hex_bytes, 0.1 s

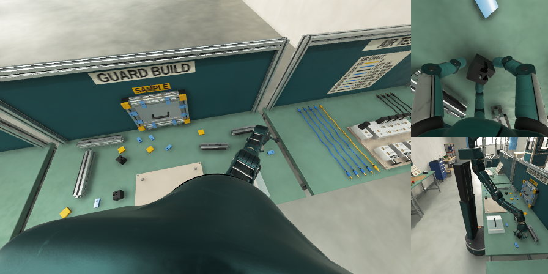R 335 810 438, 0 100 0, -75 0 -66, 60, tips 0 -38 153, 32 19 152, -34 19 153. Base. Camera 841, 0 85 53, 100 0 0

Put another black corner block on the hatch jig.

800800800800800800A6C8008348007D17E78008357E2800800800800
